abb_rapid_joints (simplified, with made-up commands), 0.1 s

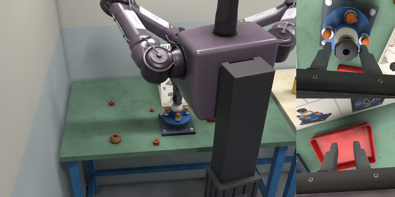R joints 107 50 -124 127 -67 -4 6, 356 -197 112, 0 0 -100, -38 -92 0, 27. L joints 120 16 -123 133 -54 7 104, 298 59 150, -1 0 -100, 100 -9 -1, 50. Torso joints 801. Base. Camera -929 546 1047, 79 -23 -56, -29 -96 -2
T_ROB_R: MoveAbsJ [106.6,50.3,-123.8,127.3,-66.9,-4.0,5.5], v10, fine, tool0;
T_ROB_R: g_MoveTo 26.8;
T_ROB_L: MoveAbsJ [119.6,16.5,-122.6,132.5,-54.4,6.6,104.4], v10, fine, tool0;
T_ROB_L: g_MoveTo 49.9;
Set_torso [801.3];
Set_base [0.0,0.0,0.0];

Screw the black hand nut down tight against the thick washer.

T_ROB_L: MoveAbsJ [119.6,16.7,-122.8,132.5,-54.4,6.5,104.2], v10, fine, tool0;
Set_base [-0.1,0.1,0.0];
